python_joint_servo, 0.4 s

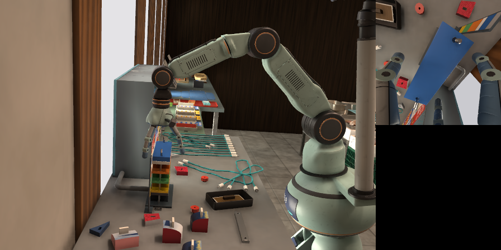R joints -5 29 81 0 61 5, 547 56 178, 0 2 -100, 100 1 0, 142, tips 0 -81 147, 70 40 147, -70 40 147. Torso joints 245. Base. Camera 468 1254 577, -1 -97 -25, -100 0 7
arm.servo_j([-0.095, 0.500, 1.405, 0.000, 1.073, 0.085])
arm.gripper.move(0.142)
arm.move_thumb(0.000, -0.081, 0.147)
arm.move_index(0.070, 0.040, 0.147)
arm.move_middle(-0.070, 0.040, 0.147)
torso.move(0.245)
base.move(0.000, 0.000, 0.000)

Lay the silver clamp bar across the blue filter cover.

arm.servo_j([-0.096, 0.495, 1.393, -0.002, 1.094, 0.087])
arm.gripper.move(0.125)
arm.move_thumb(0.000, -0.069, 0.147)
arm.move_index(0.060, 0.035, 0.146)
arm.move_middle(-0.061, 0.035, 0.147)
